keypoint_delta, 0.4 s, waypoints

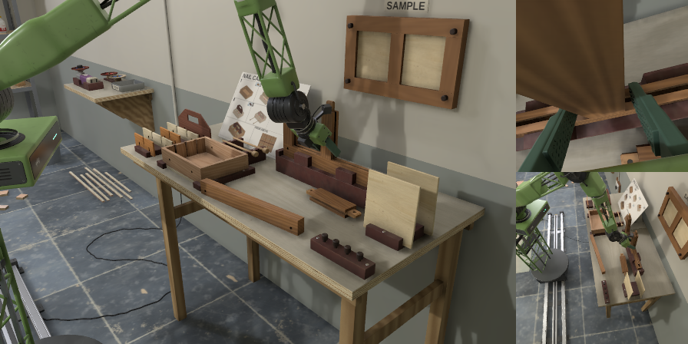R 207 482 1298, 56 70 44, 62 0 -78, 62. Base. Camera 609, -1 39 92, 100 3 0

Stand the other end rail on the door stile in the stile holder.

R461481466488530471500504485 B500500500
